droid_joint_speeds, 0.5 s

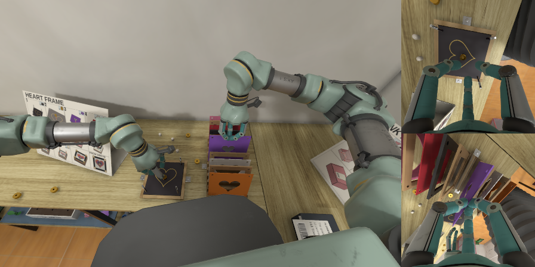R joints 78 40 -75 110 -135 126 38, 444 -181 217, -10 2 -100, -97 22 10, 0, tips 0 -8 146, 5 4 145, -5 4 145. L joints 85 34 -107 116 -122 75 -90, 411 94 109, -2 -19 -98, -89 -45 10, 32, tips 0 24 146, 21 -12 147, -21 -12 146. Torso joints 388. Base. Camera 103 -14 668, 63 -11 -77, -17 -98 0

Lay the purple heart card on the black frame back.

[0.30, -0.17, 0.06, -0.31, 0.26, 0.29, -0.12, 0.82, 0.000, 0.000, 0.000, 0.000, 0.000, 0.000, 0.000, 0.000, 0.000, -0.38, 0.46, 0.27, 0.15, 0.14, -0.53, 0.23, 0.78, 0.000, 0.000, 0.000, 0.000, 0.000, 0.000, 0.000, 0.000, 0.000, 0.001, 0.000, 0.000, 0.000]
